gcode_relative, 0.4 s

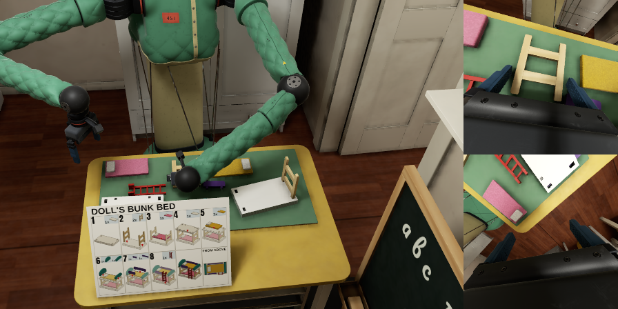R 630 -425 231, 0 0 -100, 81 -59 0, 110. L 657 -95 37, -70 9 -71, 13 99 0, 110. Base. Camera 1832 -283 1360, -67 21 -71, 26 97 4

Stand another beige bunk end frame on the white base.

T1 G91 G1 X-0.1 Y0.1 Z0.1
T2 G91 G1 X-10.5 Y1.6 Z-10.8
